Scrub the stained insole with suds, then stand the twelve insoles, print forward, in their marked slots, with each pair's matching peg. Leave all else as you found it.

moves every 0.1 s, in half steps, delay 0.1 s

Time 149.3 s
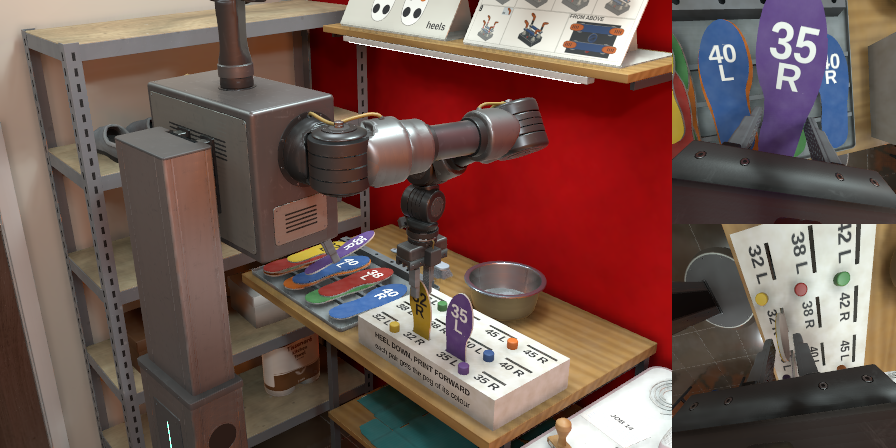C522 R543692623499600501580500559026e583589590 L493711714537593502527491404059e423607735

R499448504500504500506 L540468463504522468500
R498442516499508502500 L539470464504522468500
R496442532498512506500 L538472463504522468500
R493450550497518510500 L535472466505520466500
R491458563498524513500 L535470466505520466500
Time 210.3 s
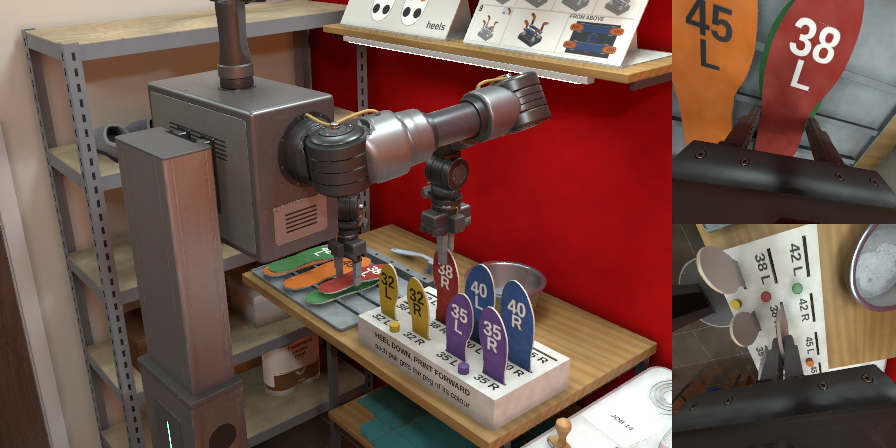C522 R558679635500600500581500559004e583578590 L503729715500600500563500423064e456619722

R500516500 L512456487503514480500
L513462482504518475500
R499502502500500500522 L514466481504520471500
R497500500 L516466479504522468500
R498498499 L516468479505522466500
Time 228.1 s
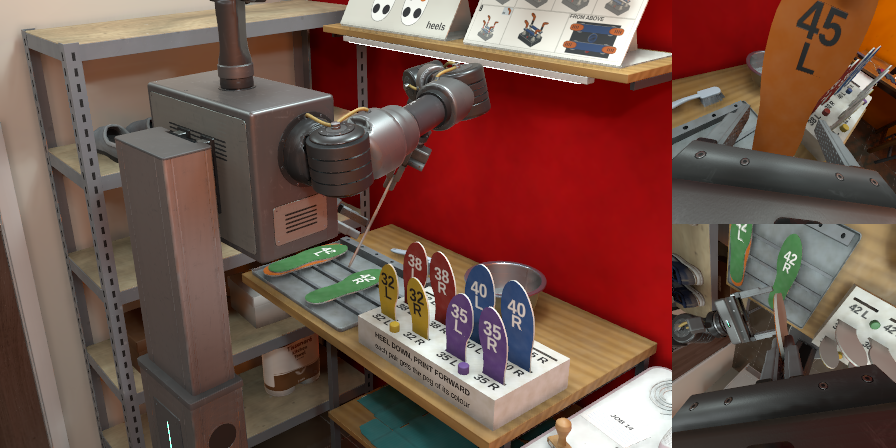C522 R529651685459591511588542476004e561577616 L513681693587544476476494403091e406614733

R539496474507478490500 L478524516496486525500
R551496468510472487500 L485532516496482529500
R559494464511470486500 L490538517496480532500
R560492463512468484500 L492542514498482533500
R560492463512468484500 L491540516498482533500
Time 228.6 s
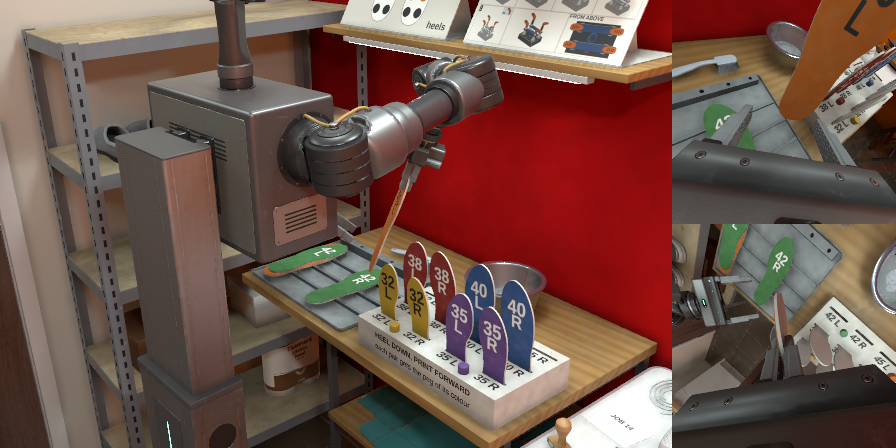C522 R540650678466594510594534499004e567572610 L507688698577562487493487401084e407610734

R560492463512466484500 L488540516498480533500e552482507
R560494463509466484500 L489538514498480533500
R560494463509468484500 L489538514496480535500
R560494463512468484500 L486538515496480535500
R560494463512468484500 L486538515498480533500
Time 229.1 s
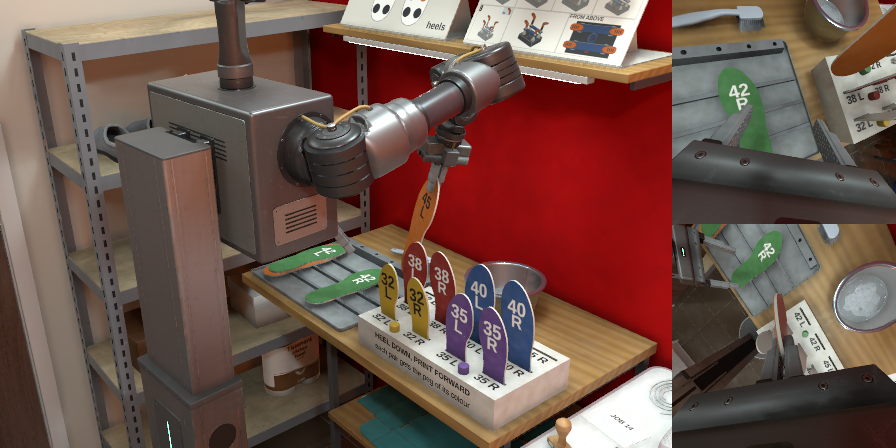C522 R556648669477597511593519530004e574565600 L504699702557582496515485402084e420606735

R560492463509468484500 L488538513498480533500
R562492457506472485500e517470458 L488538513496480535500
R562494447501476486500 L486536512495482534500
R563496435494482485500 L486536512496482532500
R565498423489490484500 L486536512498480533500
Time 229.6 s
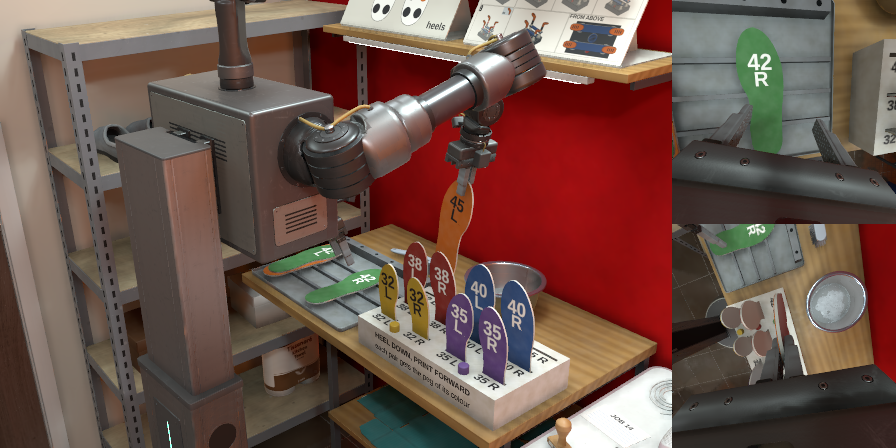C522 R571647659486598514584504554004e579558588 L501708706533594501535489407084e437606733

R563500412486496485500 L487538510496482532500
R556500405484498488500 L488540509497484528500
R546502402486500492500 L491540506499488522500
R535504409492500494500 L494538505499492514500
R523510425 L496530502500494510500
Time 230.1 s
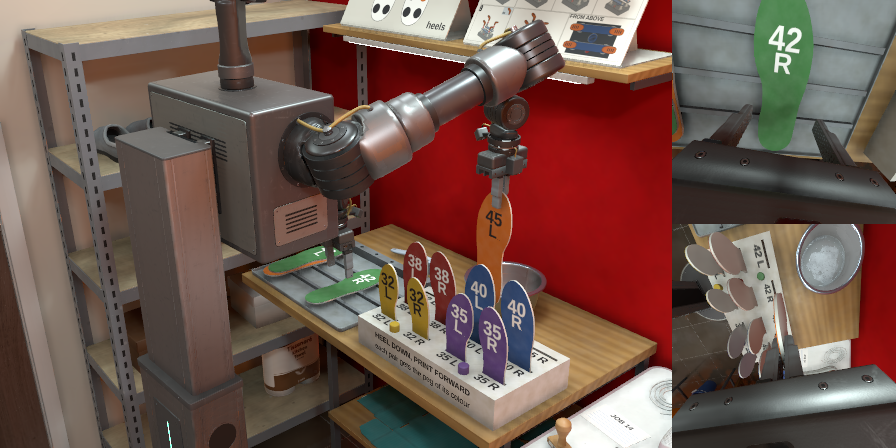C522 R588647634498600502580500560004e583553576 L497719709505600500552498414084e451610728

R512516444498500499500 L497522500
R505520466 L500512500
R502522487
R501518496
R500512500
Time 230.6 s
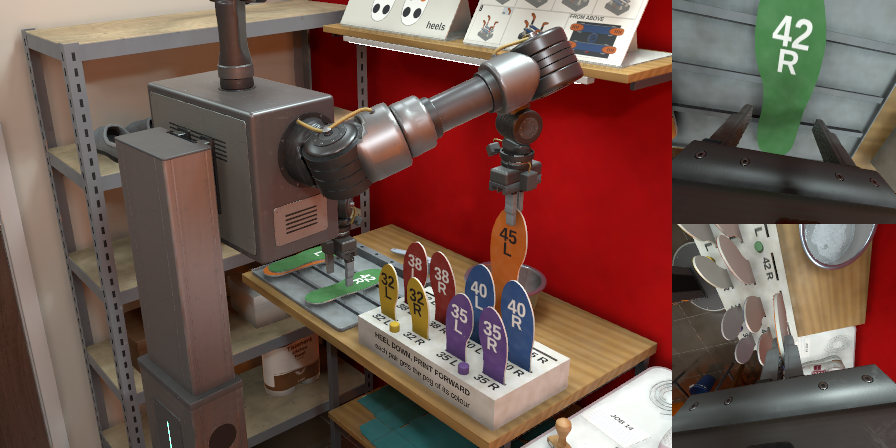C522 R592651621500600500580500560004e587555566 L497724709500600500554500416084e454614725

hold
hold
hold
hold
R500500500
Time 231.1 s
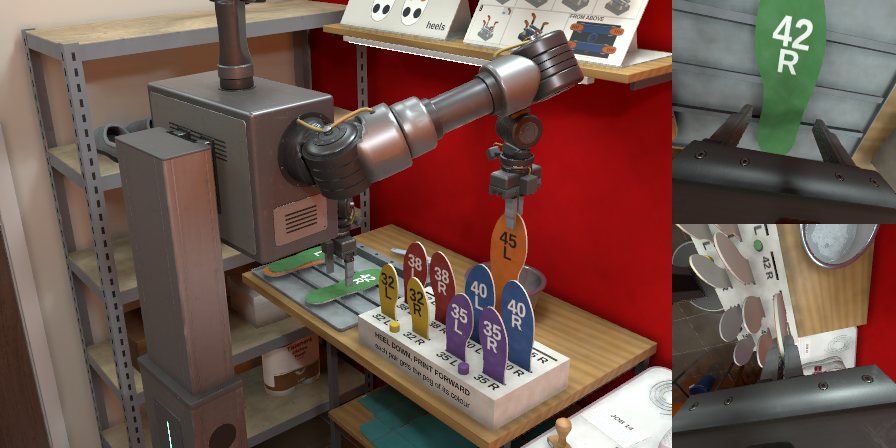C522 R592653621500600500580500560004e588556566 L497725709500600500554500416084e454614725

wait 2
R500502500 L500502500
R500506497 L500506500
R500510497 L500510500
R501510498e507518498 L500510500
R500510500e508520496 L500510500
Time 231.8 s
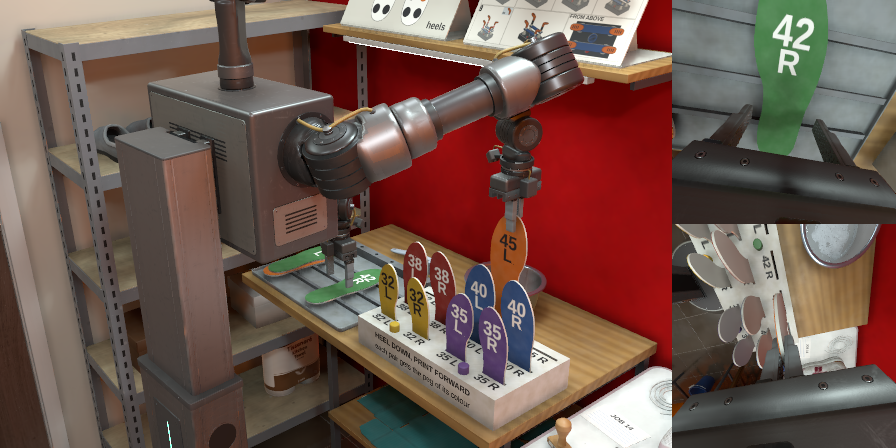C522 R592654621500600500580500560004e588557566 L497726709500600500554500416084e454614725

R500510500 L500510500
R498510499 L500510500
R500510500 L498510499
R500510500 L498510499
R500510500 L500510500
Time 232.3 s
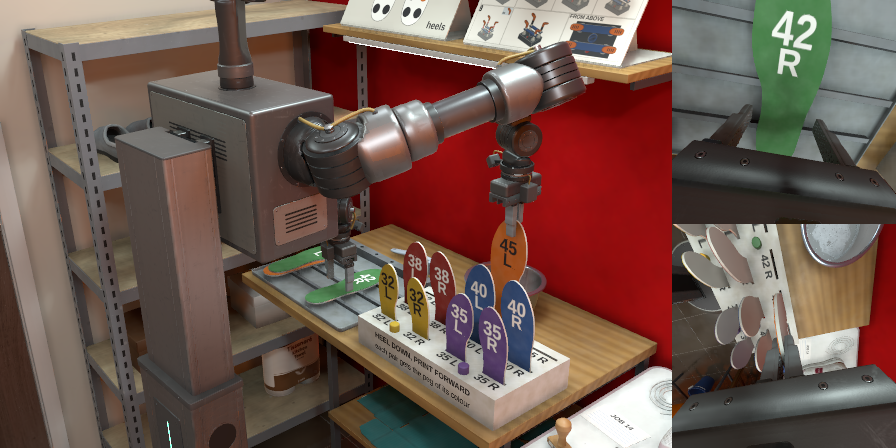C522 R592657621500600500580500560004e589560565 L497728709500600500554500416084e455616724

R498510499 L500510500
R498512499 L500510500
R500510500 L500510500
R500510500 L500510500
R500510500 L499510502
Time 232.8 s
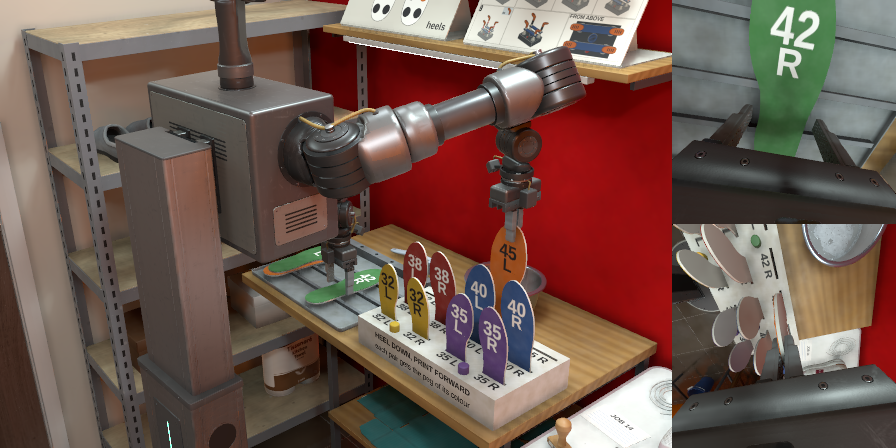C522 R592660621500600500580500560004e590562566 L497732709500600500554500416084e455618723

R500510500 L500510500
R500510500 L498508499
R498510499
R498510499 L499500502500500500480
R500510500
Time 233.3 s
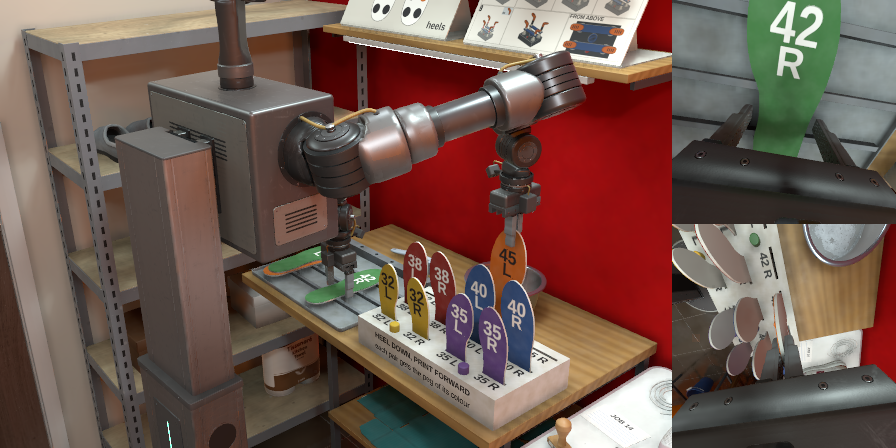C522 R592663621500600500580500560004e590564566 L497734709500600500554500416084e455620722

R500510500
R500510500
R500508500
L500500500500500500492
hold
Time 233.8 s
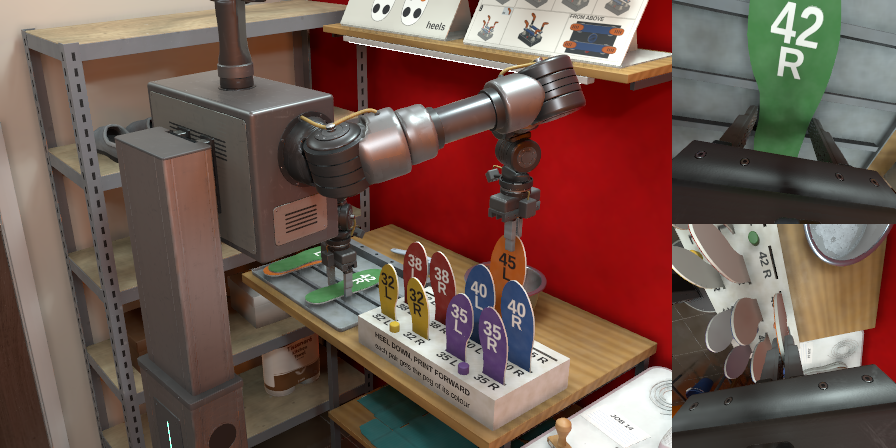C522 R592665621500600500580500560004e590566567 L497733709500600500554500416071e455620722

hold
R500506500 L500488500
R500512500 L501478498e498478509
R500520500 L504466498501504496500e495472514
R500526500 L506458495502506491500e483468520
R497522500 L510452493502510484500e469468524
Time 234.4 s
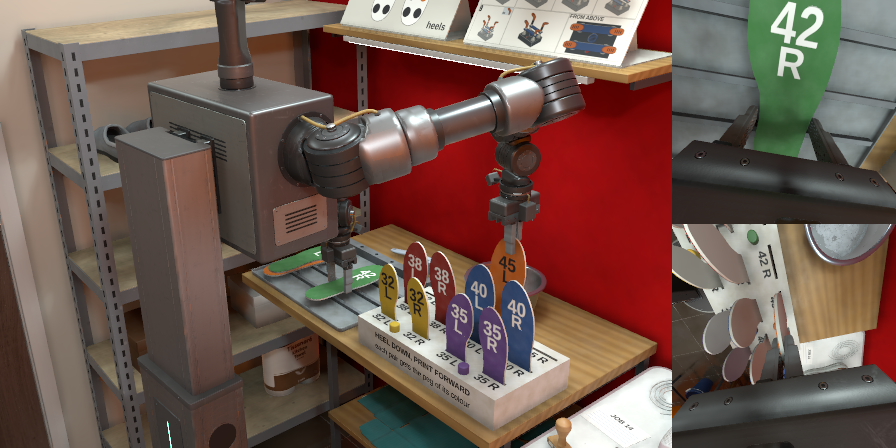C522 R592667621500600500580500560004e591568567 L497730709500600500554500416071e455616724

R497516500 L513452490503514480500e461470526
L515456486503520472500e458476523
R500502500500500500522 L518462483504520471500e452484521
L519464482506522469500e448490519
R498498499 L520466483506522469500
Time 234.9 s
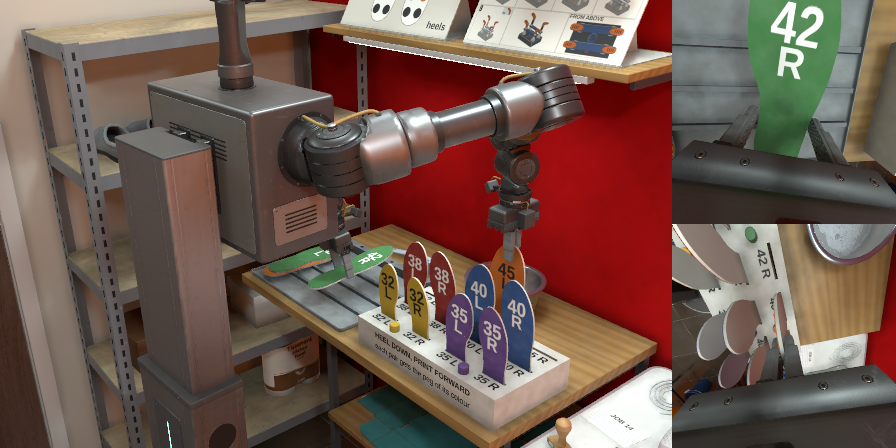C522 R592672621500600500580500560009e591570568 L501718706521598502540493409071e445609730

R498490499 L519466482504522468500
R500478500 L519464482504520468500
R499460502500502500500 L518462483504520468500
R494448505499504502506 L518462483505522466500
R481444518499508504500 L519462482505522466500
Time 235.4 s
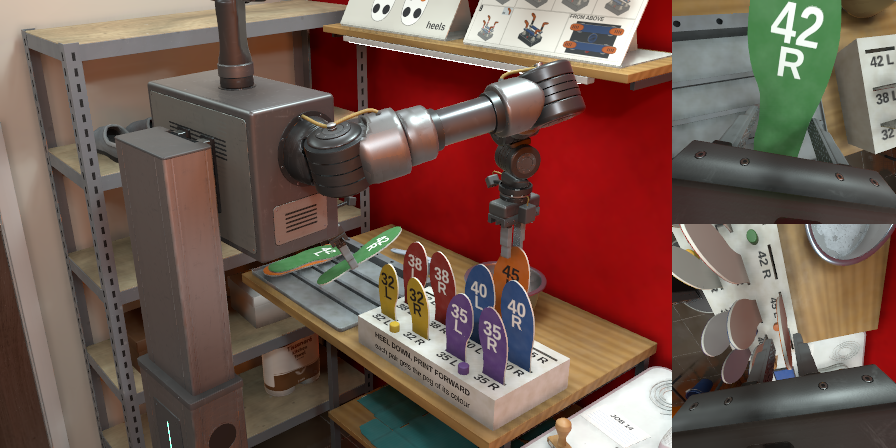C522 R592667621500600500581500559026e590567567 L506708701548588500519490402071e431609733

R469446534498512506500 L517462480506522469500
R455456554497520510500 L517462480506522469500
R443470567498526513500 L517462480504522468500
R434480575496530515500 L516462482504520468500
R430482580498532516500 L516462482504520468500
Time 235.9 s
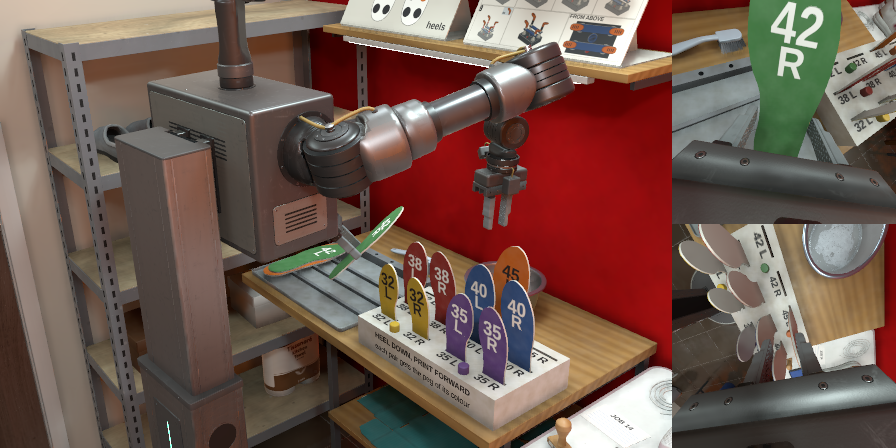C522 R582655632493600499588507547032e587562575 L511698696570571492496493400071e419612734

R428482583497532518500 L516460479505522466500e480510497
R428484583497532518500 L516460479506522469500e487508498
R427484585498532516500 L514464481504520471500
R428484583498532516500 L511472486502516477500
R427484585498534516500 L507478488503512482500
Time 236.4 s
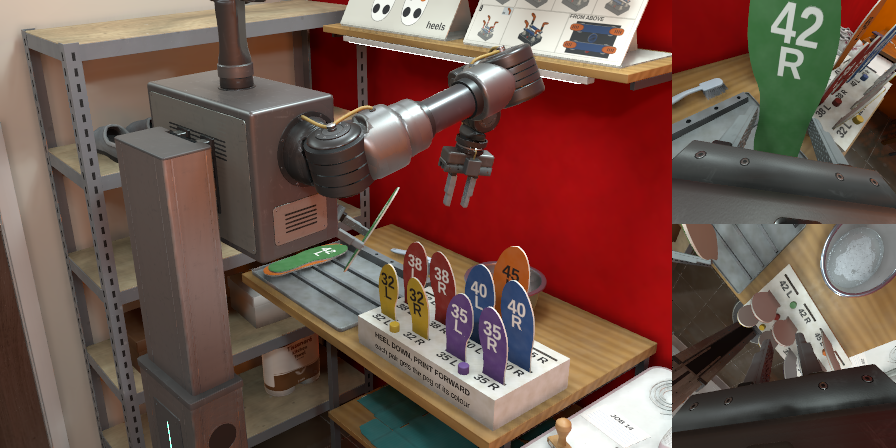C522 R563650654478598501596522519032e579565593 L515688691584550480476501403071e414615733

R431482583498534516500 L504486491503506490500
R431482583498532516500 L502492494501504496500
R431484583498532516500 L501498498500502497500
R438486573499528514500
R446488562498524513500
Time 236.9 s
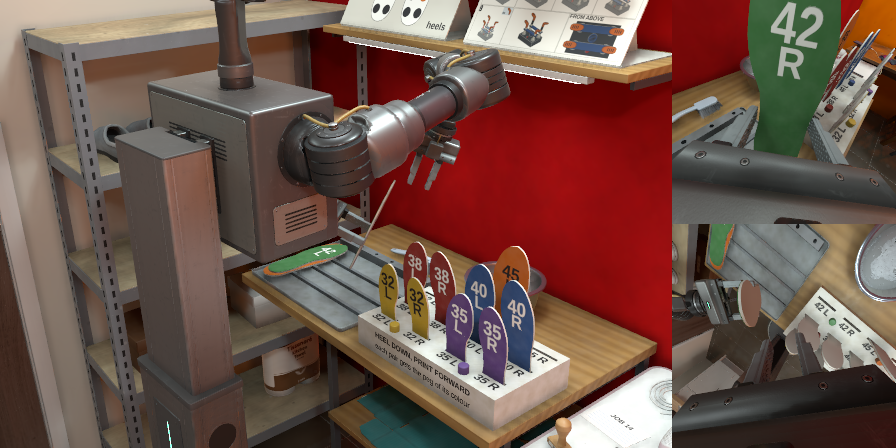C522 R546646674466594506594534492032e567570609 L516684690587542475470505405071e413616732

R462490544498518509500
R476492529501512506500
R489496514
L501498498
R501500498500500500500
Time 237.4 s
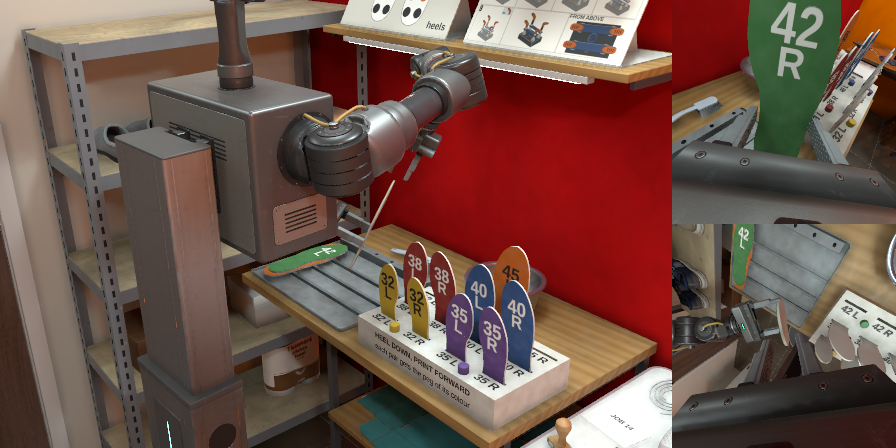C522 R535644687459591511587542475032e559572616 L516685690587542475470505405071e413616732

hold
hold
R497504500
R496510499
R492518501
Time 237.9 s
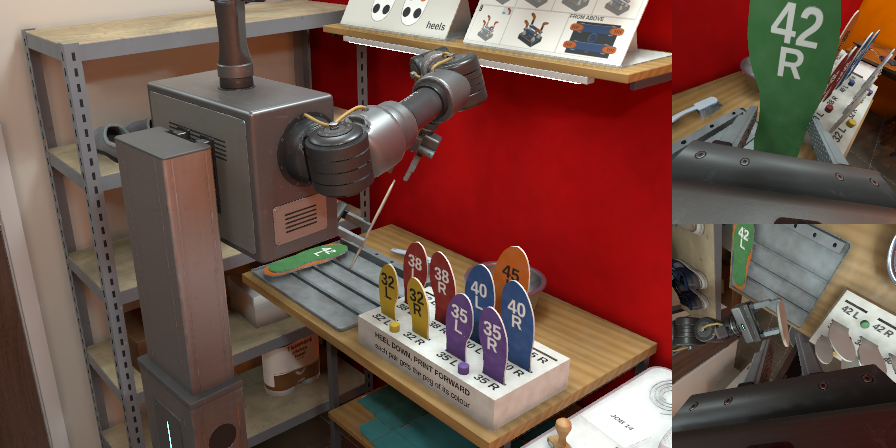C522 R535644687459591511587542475032e559572616 L516684690587542475470505405071e413616732

R489526502
R485532504
R482536504
R482536504
R486528502
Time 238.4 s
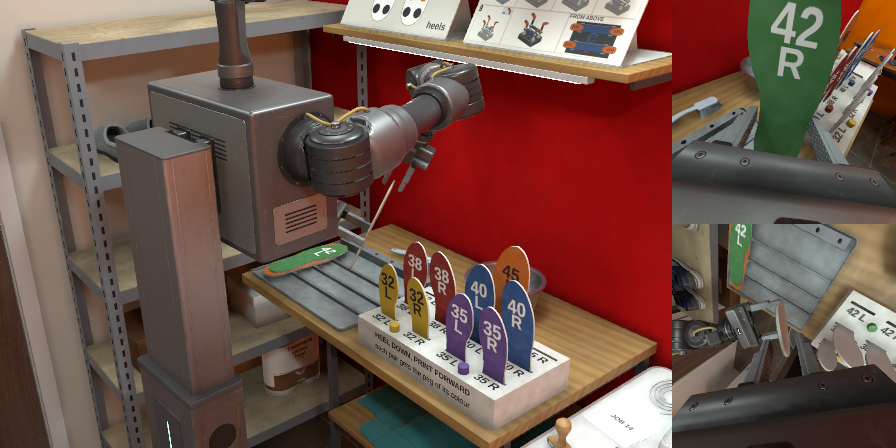C522 R532651688459591511587542475032e559577618 L516684690587542475470505405071e413616732

R489520502
R493512500
R497506500
hold
hold
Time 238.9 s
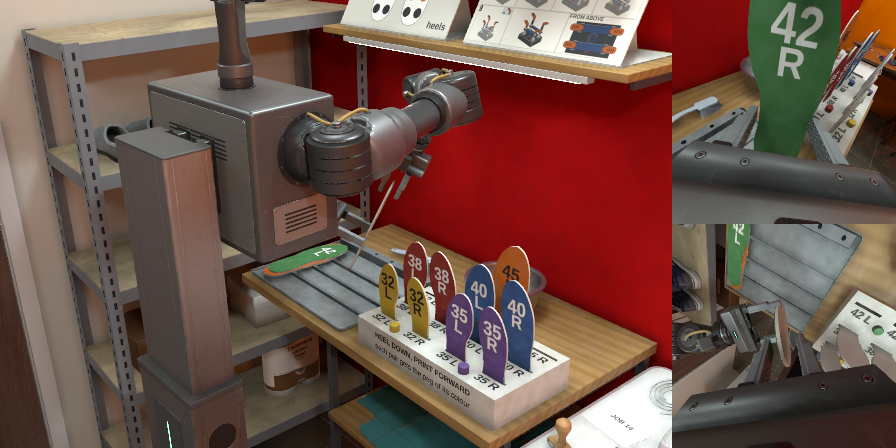C522 R529656688459591511587542475032e558581618 L516684690587542475470505405071e413616732

R500500500500500500468
hold
hold
hold
hold
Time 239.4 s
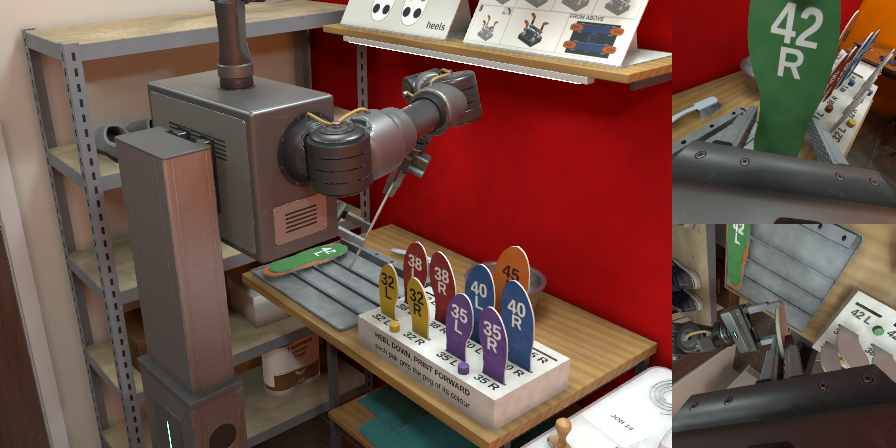C522 R529656688459591511587542475005e558581619 L516684690587542475470505405071e413616732

hold
L500500500500500500518
hold
hold
hold
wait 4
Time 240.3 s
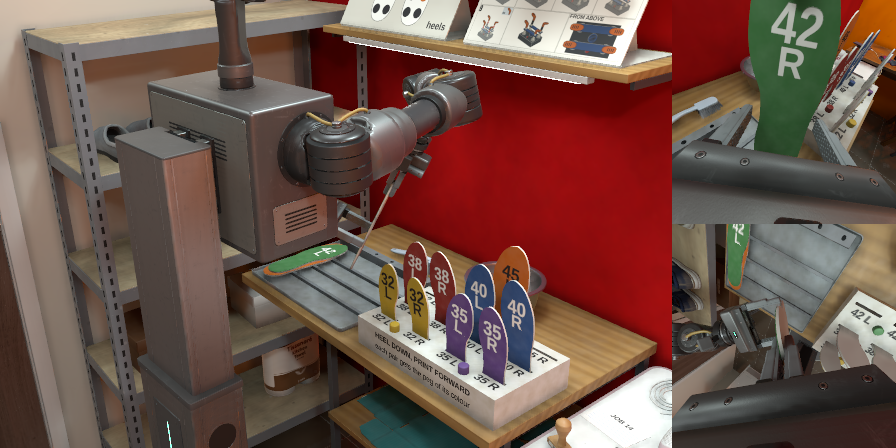C522 R529656688459591511587542475004e558581619 L516684690587542475470505405085e413616732

L498498499
L490496503
R501498498 L481494506500498503496
R505498496501496498500 L471494516500494507500
R512498491501492496500 L465498524496492512500
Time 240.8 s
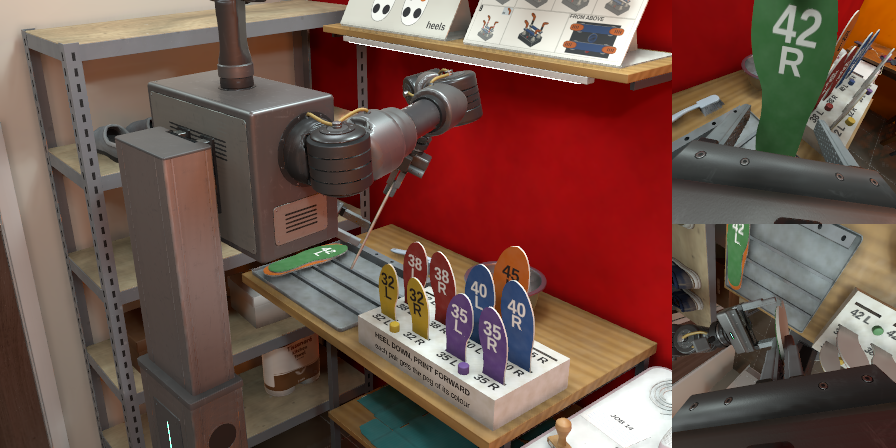C522 R529656688459591511587542476004e558581619 L513684691587543476472505404088e411615733

R524498485500486493500 L463506532495486516500
R534496481502480491500 L464514541495482524500
R542494477502476487500 L468520543492480527500e490468507
R550494470504472485500 L471524546493478530500
R554494468502468484500 L474526545494476531500
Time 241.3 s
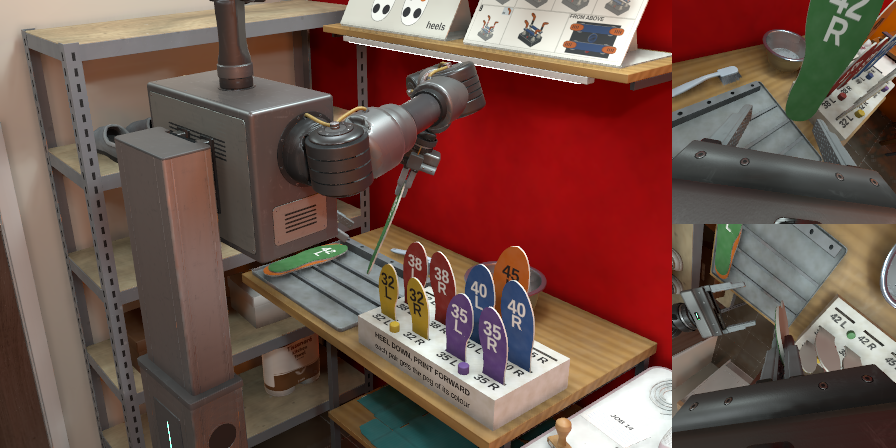C522 R537655684466594506594534492004e559577618 L504687701580558486486495401085e404609734

R553494470502468484500 L475526544494476531500
R554494471502468484500 L472526544493476530500
R554494471502468484500 L472526544493478530500
R553494470502468484500 L471524546493478530500
R554492471504468485500 L470524543494476531500
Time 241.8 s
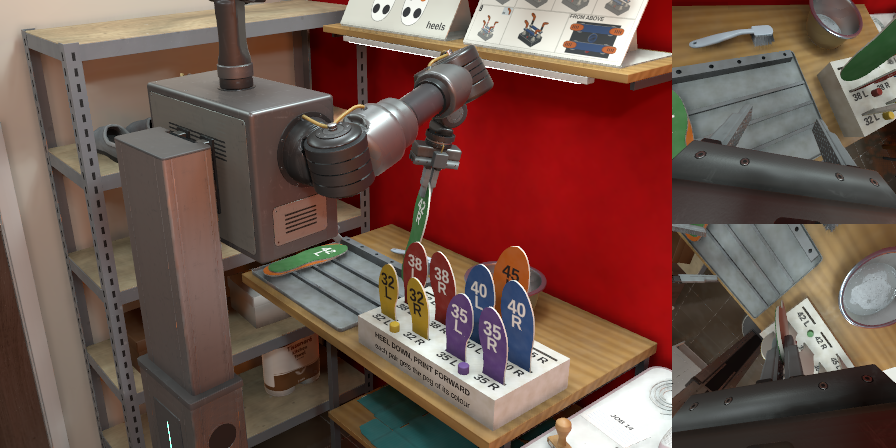C522 R552654676479598500596521521004e561569615 L497694713564577497509488401085e405602735

R554494471504468485500 L470526543494476531500
R554494471502468484500 L470524543493478530500e536478505
R551494468502468484500 L466526549493478530500
R551492466502472484500 L461530558494476531500
R542494454502476487500 L457536565494476531500e520508500
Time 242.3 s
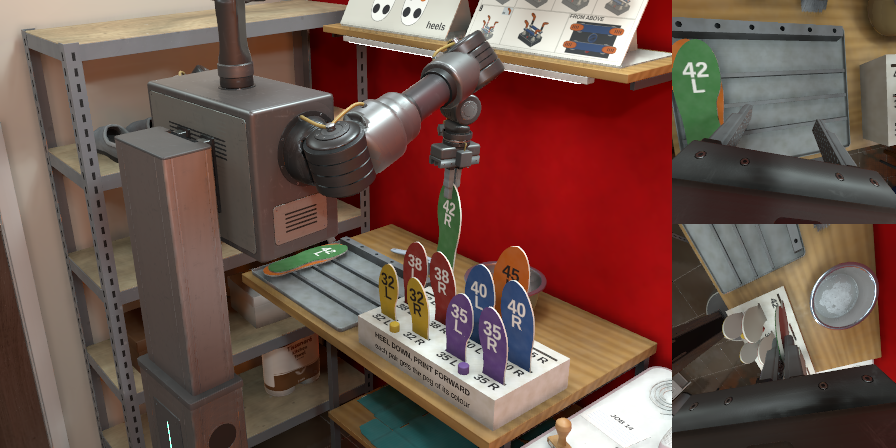C522 R566652668493600499587506549004e564562610 L488701725541591503534488407085e412597737

R533496442502482491500 L452538571493478530500
R521500431502488494500e539474442 L446542579492476531500
R511502431500494497500 L447542580493476530500
R506510439 L449546579494478528500
R503516452 L452548571495482526500
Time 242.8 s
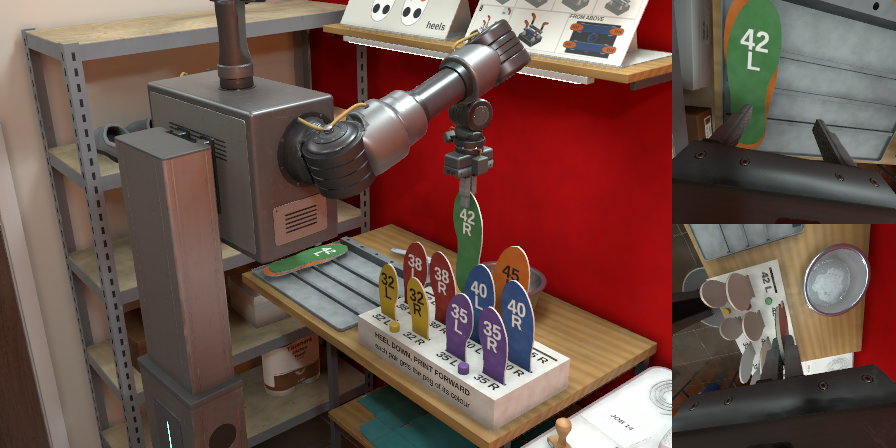C522 R573652652500600500581500559004e573556597 L475712745514599502556494417085e419600736

R500522473500500500500 L464544555497486520500
R500522487 L474542538499490514500
R500516497 L487534520500494507500
R500510500 L493524510
L498512503
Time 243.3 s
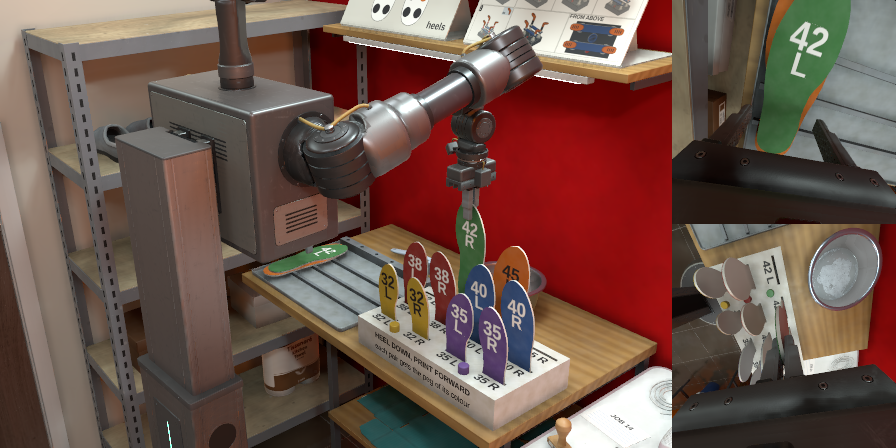C522 R573657647500600500581500559004e577558592 L467722756500600500564500423085e429608734

hold
hold
hold
hold
R500502500 L500502500
R500506500 L500506500
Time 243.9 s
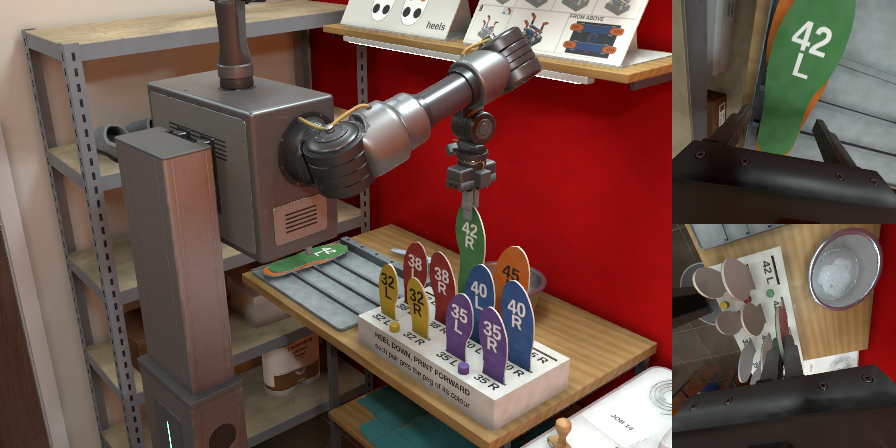C522 R573658647500600500581500559004e577558592 L467723757500600500564500423085e430609734

R500510500 L501510498
R500512500 L501510498
R500512500 L501510498
R500510500 L500510500
R500510500 L498510499
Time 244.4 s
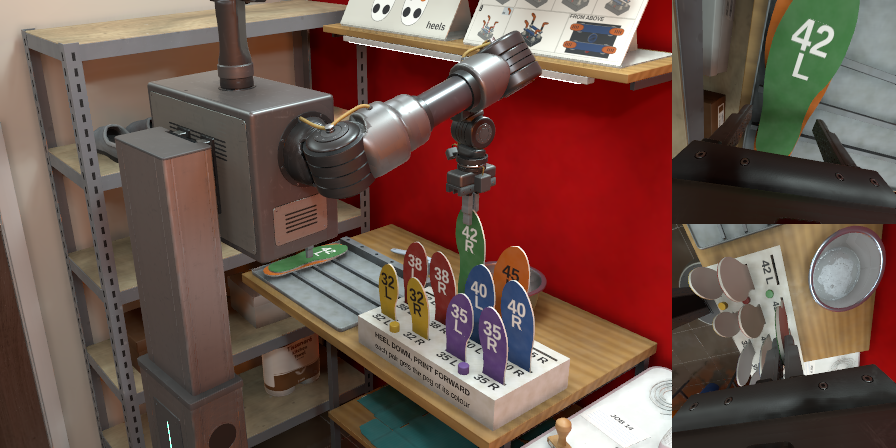C522 R573660647500600500581500559004e577560593 L467726757500600500564500423085e431611733

R498510499 L498510499
R498510499 L501510498
R500510500 L501510498
R500510500 L500510500
R500510500 L500510500
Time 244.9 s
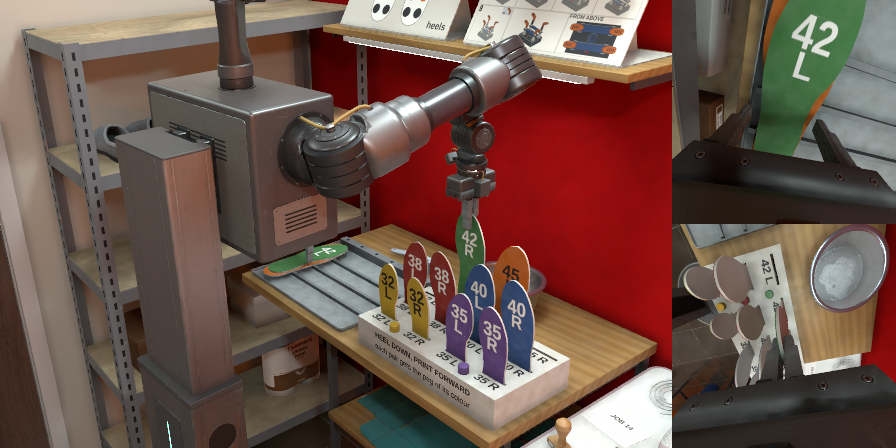C522 R573663647500600500581500559004e578562593 L467728756500600500564500423085e432613732

R500510500 L500508500
R500510500 L500508500
R500512500 L500510500
R498512499 L501510498
R498510499 L500508500
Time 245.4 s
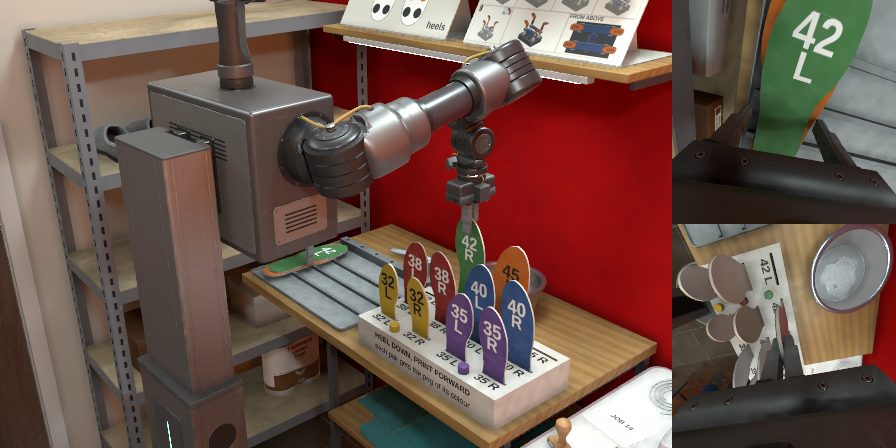C522 R573666647500600500581500559004e578564594 L467731756500600500564500423085e433615731

R501510498
R501510498 L498500499500500500479
R500510500
R500510500
R500512500
